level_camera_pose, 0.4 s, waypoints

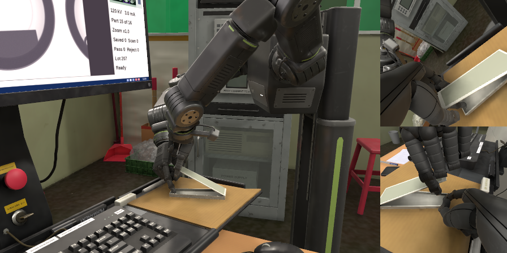R -23 358 850, 55 82 -16, -49 17 -86, 0, tips 28 66 79, 24 93 102, 5 34 54, -8 32 49, -19 32 46. L -25 298 796, -23 97 2, -17 -2 -98, 30, tips 13 -9 105, 13 -69 105, 5 -36 63, -8 -34 55, -18 -33 50. Camera 468, 0 23 97, 100 0 0
R494589462555582484451517414000t500500500i500500500m500500500r500500500l500500500 L494574449477597502483498402030t500500500i500500500m500500500r500500500l500500500

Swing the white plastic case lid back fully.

R494590462
